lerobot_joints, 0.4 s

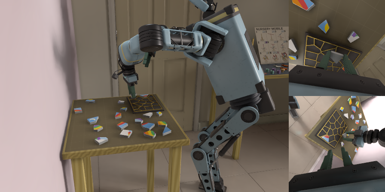R joints 111 14 -82 100 -91 60 -95, 445 125 199, 0 61 -79, -1 79 61, 28. L joints -41 122 48 110 102 -61 -93, 451 309 68, -6 -13 -99, 69 -72 5, 39. Torso joints 400. Base. Camera -124 1465 542, 37 -86 -35, -92 -39 -1
{"right_j1.pos": 111.5, "right_j2.pos": 14.0, "right_j3.pos": -81.5, "right_j4.pos": 100.5, "right_j5.pos": -91.0, "right_j6.pos": 60.2, "right_j7.pos": -95.3, "right_grip.pos": 25, "left_j1.pos": -40.8, "left_j2.pos": 122.4, "left_j3.pos": 47.6, "left_j4.pos": 110.4, "left_j5.pos": 102.2, "left_j6.pos": -61.0, "left_j7.pos": -92.7, "left_grip.pos": 36, "t1.pos": 400.2, "forward.pos": 0.0, "left.pos": 0.0, "turn_left.pos": 0.0}

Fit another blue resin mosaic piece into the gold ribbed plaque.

{"right_j1.pos": 100.1, "right_j2.pos": 10.3, "right_j3.pos": -83.5, "right_j4.pos": 97.9, "right_j5.pos": -101.2, "right_j6.pos": 44.8, "right_j7.pos": -96.5, "right_grip.pos": 25, "left_j1.pos": -41.2, "left_j2.pos": 115.6, "left_j3.pos": 49.4, "left_j4.pos": 110.3, "left_j5.pos": 116.0, "left_j6.pos": -56.5, "left_j7.pos": -79.4, "left_grip.pos": 32, "t1.pos": 400.2, "forward.pos": -0.1, "left.pos": 0.2, "turn_left.pos": 0.0}
